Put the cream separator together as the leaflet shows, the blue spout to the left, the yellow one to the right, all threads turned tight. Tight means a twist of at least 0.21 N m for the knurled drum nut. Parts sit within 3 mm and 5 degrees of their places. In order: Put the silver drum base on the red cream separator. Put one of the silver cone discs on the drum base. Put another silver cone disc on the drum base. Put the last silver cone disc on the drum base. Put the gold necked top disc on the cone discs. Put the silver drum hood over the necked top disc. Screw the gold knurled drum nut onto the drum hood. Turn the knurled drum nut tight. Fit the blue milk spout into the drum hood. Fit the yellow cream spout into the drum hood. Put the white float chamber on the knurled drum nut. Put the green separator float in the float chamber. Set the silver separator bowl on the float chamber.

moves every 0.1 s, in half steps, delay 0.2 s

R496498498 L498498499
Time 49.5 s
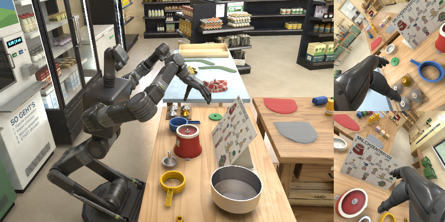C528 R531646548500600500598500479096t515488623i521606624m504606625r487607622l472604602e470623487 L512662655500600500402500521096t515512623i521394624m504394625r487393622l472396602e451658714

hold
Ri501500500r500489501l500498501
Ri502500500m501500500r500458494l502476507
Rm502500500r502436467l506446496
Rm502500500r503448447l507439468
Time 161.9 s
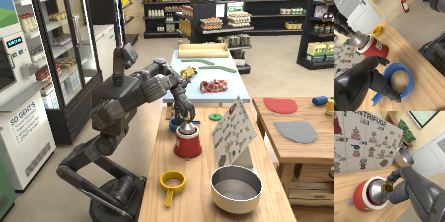C528 R520681562499600501555501417023t515528624i523565625m506567625r490542556l478542551e480613511 L508712621500600500508500600096t515512623i524394624m506394626r490460566l479461559e479655713

R498496499500608500500
R497498496500608500500e521530529
R496498498500608500500e510510528
R496496498500610500500
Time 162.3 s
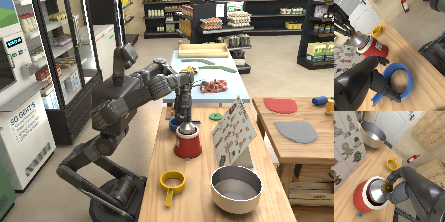C528 R520681562500600500476500403023t515528624i523565625m506567626r490542556l478542551e486618523 L508712621500600500508500600096t515512623i524394624m506394626r490460566l479461559e479656713

R498496499501610498500e514532482
R497496496500608500500t503527490i498486496m500485494r500501500
R497496496500580500500t501513497i499494499m500493498
R498498499500536500500t500499500i500501500m499500500r500499500
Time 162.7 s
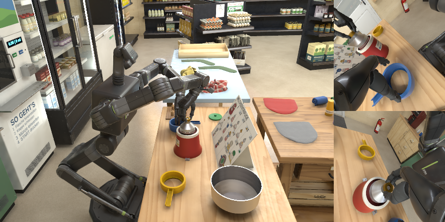C528 R520681562500600500413500450023t515528624i524565625m506567626r490542556l478542551e488622524 L508712621500600500508500600096t515512623i524394624m506394626r490460566l479461559e479655713

R497498501500480500500m499501500r500499500
R497498501501426498500t500499500i500502500m500501500e500488534
R497498501501396498500t500498500i500502500m500502500e492470541
R498498499500388500500t500497500i500503500m500504500
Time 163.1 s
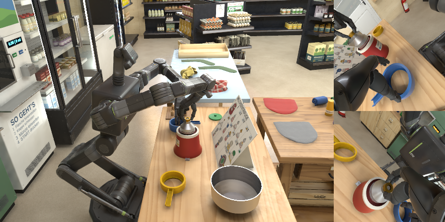C528 R520681562500600500403500478027t515526624i524567626m506569626r490542556l478542551e489624520 L508712621500600500508500600096t515512623i524394624m506394626r490460566l479461559e479656714

R496498498500388500500t500495499i500504499m500504499r500500503l500498504
R496500498500390500500t500497500r500499503l500499503e497498480
R496496498498390499500i500501500m500500499r500499507l501498506e489486474
R497498501500392500500m500499500l500500503e468452479
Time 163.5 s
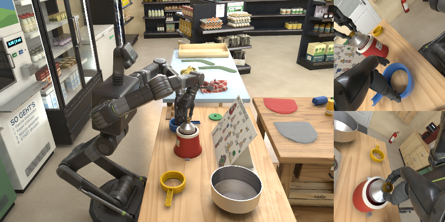C528 R520681562500600501448500415033t515523624i524571625m506572626r490541557l478541552e487619525 L508712622500600500508500600096t515512623i524394624m506394626r490460566l479461559e479655713

R496496500500390500500l500500503e461446468
R494496499500390500500r500500502l500500502
R496498498500390500500r500500502
R497500496500392500500r500500502
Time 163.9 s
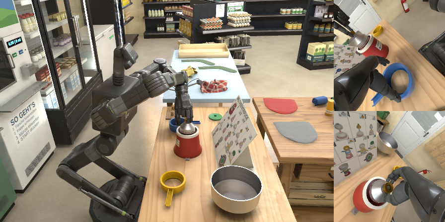C528 R520681562500600500527500404036t515521624i524572625m506572625r490540563l478540557e481612518 L508712621500600500508500600096t515512623i524394624m506394626r490460566l479461559e479656713

R496498498502392501500l501500501
R496498498502392501500
R496498498503390499500l500499501
R497498496503390499500t500501500i500499500m500499500l500499501
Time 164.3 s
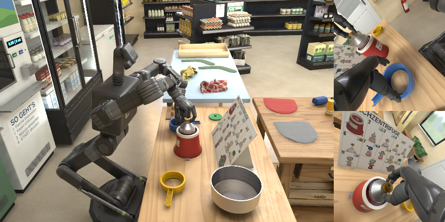C528 R520681562499600500589501454035t515521624i524572625m506572625r490540566l478540558e476613500 L508712621500600500508500600096t515512623i524394624m506394626r490460566l479461559e479656713

R497498496502400501500t500505500i500495500m500495500
R497498496502408501500i500495500
R499498497503424499500t500505500i500495500m500495500e486544463
R499498497503460499500t500505500i500500499m500501500
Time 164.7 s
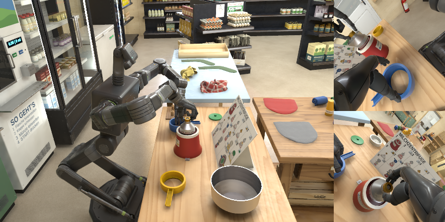C528 R519681562499600499595501533033t515523624i524571625m506570625r490540566l479539560e469624480 L508712621500600500508500600096t515512623i524394624m506394626r490460566l479461559e479656714

R498498499500502500500t500502499i500498499m500499499
R498500499500544500500t501514496i499492498m500493497r500500498l500501498
R497498501500572500500t502521493i498488497m500488496r500500497l501500497
R498498499500582500500l501500497e518450551
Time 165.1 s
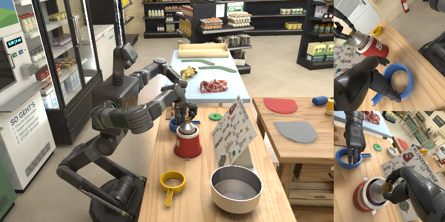C528 R520681562499600500580501560027t515527625i524568625m506569625r490540566l479539560e467629475 L508712621500600500508500600096t515512623i524394624m506394626r490460566l479461559e479655714

R498498499500586500500t504522493i498488497m500488496r500500497l501501497
R498498499500586500500t504525491i498487496m500487495r500500497l501501498
R498498499500584500500t505528490i498485496m499486495l500500498e529458579
R498498499500584500500t505529489m499486494r500500497l500500498
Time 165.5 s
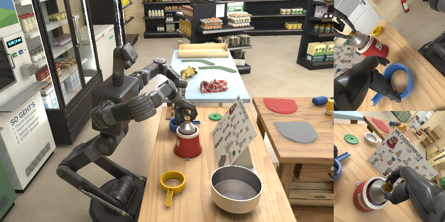C528 R520681562499600500600501507023t514528624i524566625m506567625r490540563l479539556e471620485 L508712621500600500508500600096t515512623i524394624m506394626r490460566l479461559e479655714

R498498499497578501500l500500498
R498498499497562501500r500501497l500501498
R498498499500546500500t504528490m500487495l500501498
R498498499500538500500t504525491i498488496m500488495r500501498
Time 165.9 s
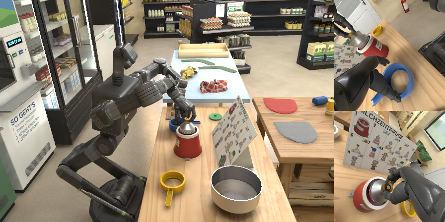C528 R520681562500600501586500448023t515528624i524566625m505566625r490540559l479540554e476613501 L508712621500600500508500600096t515512623i524394624m506394626r490460566l479461559e479655713

R498498499500536500500t503520494i498490497m500491497r500501498l500501498
R498498499500536500500
R498498499500538500500r499501499
R498498499500538500500r499502499
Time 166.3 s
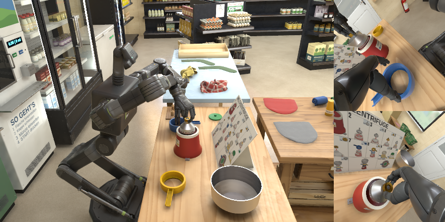C528 R520681562500600500565500424023t514528624i524566625m505566625r490541557l478541551e479612509 L508712621500600500508500600096t515512623i524394624m506394626r490460566l479461559e479655713

R498498499500536500500e506498531
R498498499500536500500
R498496499500536500500
R498498499500538500500e503494529
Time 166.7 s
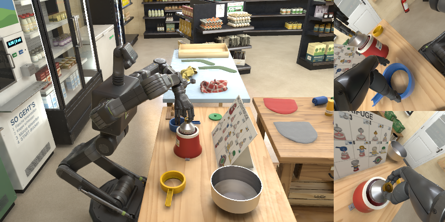C528 R520681562500600500541500409023t514528624i524566625m505566625r490543555l478542550e481612515 L508712621500600500508500600096t515512623i524394624m506394626r490460566l479461559e479655713

R498498499500538500500
R498496499500536500500
R498498499500536500500t505521493m500490496e514520512
R496498498500538500500t506524492i498488496m500488495e520534504
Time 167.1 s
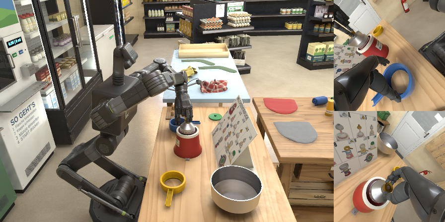C528 R520681562500600500514500401023t514528624i524566625m505567625r490543555l478542550e482612521 L508712621500600500508500600096t515512623i524394624m506394626r490460566l479461559e479655713

R496498498500534500500t507527490i498487496m500486494e520534501
R496498498500524500500t507529489i497486495
R496496498500516500500m500486494e508514502
R496496498502514501500
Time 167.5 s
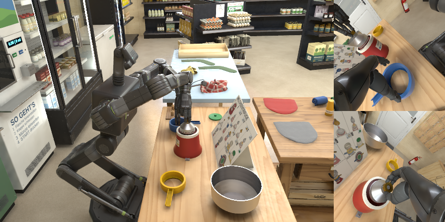C528 R520681562500600500488500401023t513528624i524565625m506567625r490543555l478542550e486617522 L508712621500600500508500600096t515512623i524394624m506394626r490460566l479461559e479656713

R496498498502514501500t508529489
R496498498500512500500
R496496500500512500500
R496496500500514500500
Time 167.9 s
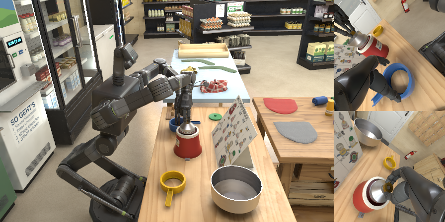C528 R520681562500600500477500403023t512528624i524565625m506567625r490543555l478542550e487619522 L508712621500600500508500600096t515512623i524394624m506394626r490460566l479461559e479655714

R496498498500514500500t510529489
R496498498500514500500e499498506
R496498498500498500500
hold
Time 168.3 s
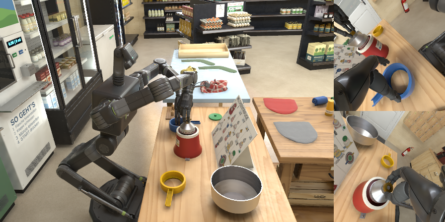C528 R520681562500600500469500405023t511528624i524565625m506567625r490543555l478542550e487620523 L508712621500600500508500600096t515512623i524394624m506394626r490460566l479461559e479655714

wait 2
Rt510529488
hold
R498498499500510500500
R498498499500518500500
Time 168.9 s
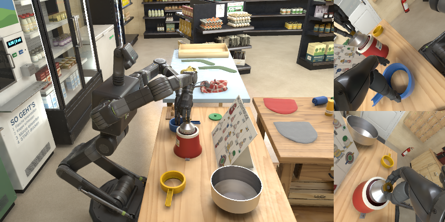C528 R520681562500600500470499405023t513528624i524566625m506567625r490543555l478542550e487619523 L508712621500600500508500600096t515512623i524394624m506394626r490460566l479461559e479656714

R498498499501520498500e500498509
R496496498501520498500
R496496498500520500500
R496498498500520500500e499498506
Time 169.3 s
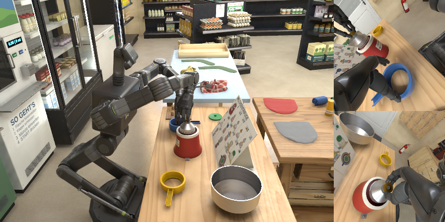C528 R520681562500600500461499408023t513528624i524566625m506567625r490543555l478542550e487619524 L508712621500600500508500600096t515512623i524394624m506394626r490460566l479461559e479656713

hold
Rt512529489m499484494
hold
hold
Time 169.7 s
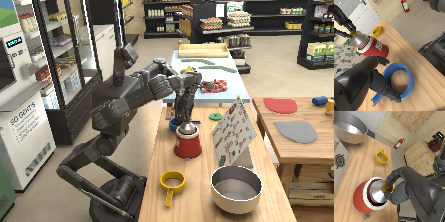C528 R520681562500600499451499413023t512528624i524565625m506567625r490543555l478542550e487619525 L508712621500600500508500600096t515512623i524394624m506394626r490460566l479461559e479656714

Li500499500
Rt514529488 Lt501504499i500495498m500498499r500500502
Lt498511495i499487493m500491495r499500515l500501507
Lt501518489i498479487m499483489r497473543l499491532
Lt502519486i498480484m498482487r496430544l494456545
Lt500514488m498488490r498417523l489420521
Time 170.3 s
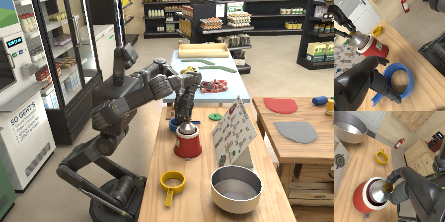C528 R520681562500600499451499413023t514528624i524566625m505567625r490543555l478542550e487619525 L508712621500600500508500600096t515516621i523391623m506391624r490460570l479462561e479656714

Lt501507493i499498495m499491492r500440499l492427496
Lt497503497i500497497r501475492l496458481
Lt500501499r501488493l501487489
Rt509521493i498490497m500489496 L498502499t500497503i500503503m500504504r500499501l502498499
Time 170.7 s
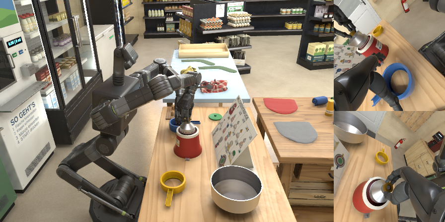C528 R520681562500600500451500413023t514528624i524566625m505567625r490543555l478542550e487619525 L508712621500600500508500600096t515536607i521372608m504373611r487381611l469391598e479656713

Rt503506499i499497499m500497499 L498516499t501495505i500506505
Rt500499500i500501500m500501500 L498532499m500505504
Rt500499500i500502500m500502500 L498538499t500498501i500502501m500501500
R498498499t501499500i500502500m500502500 L498536499t500496502i500503501m500501500r500505504l501503503
